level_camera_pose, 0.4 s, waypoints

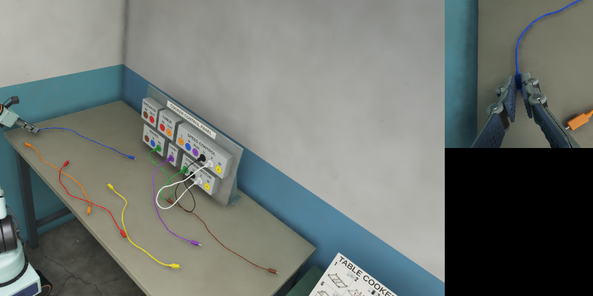R -654 1035 1393, 46 70 54, 77 -1 -64, 10. Base. Camera 1072, 12 57 81, 98 -20 0
R336759598546570554577499436010 B500500500

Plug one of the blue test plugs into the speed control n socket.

R337761598546570554577499436000
